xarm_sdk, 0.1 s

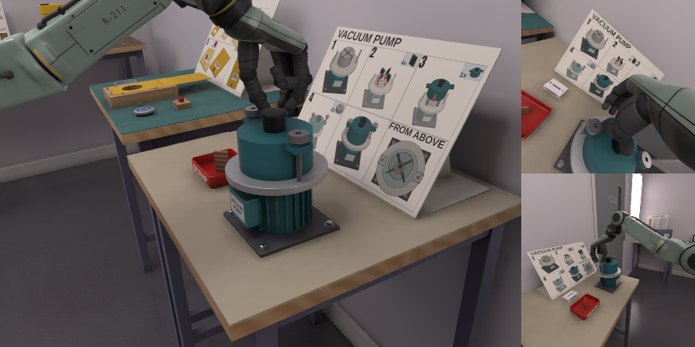R 700 -96 196, 0 0 -100, 100 -3 0, 23, tips 14 39 147, 31 81 149, 8 81 150, -13 49 80. Base. Camera 344 -696 405, 43 79 -44, 86 -50 -6
arm.set_servo_cartesian([700.3, -95.6, 195.6, 179.8, -0.1, 88.2])
arm.set_gripper_position(168)
arm.move_thumb(14.1, 39.5, 146.7)
arm.move_index(30.9, 81.3, 149.4)
arm.move_middle(8.3, 81.3, 149.5)
arm.move_ring(-13.4, 48.6, 79.7)
base.move(0.0, 0.0, 0.0)

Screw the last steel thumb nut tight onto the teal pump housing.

arm.set_servo_cartesian([687.0, -90.4, 194.5, 179.9, -0.1, 88.2])
arm.set_gripper_position(230)
arm.move_thumb(16.1, 30.5, 148.7)
arm.move_index(30.8, 81.3, 149.4)
arm.move_middle(8.3, 81.4, 149.5)
arm.move_ring(-13.4, 48.6, 79.8)
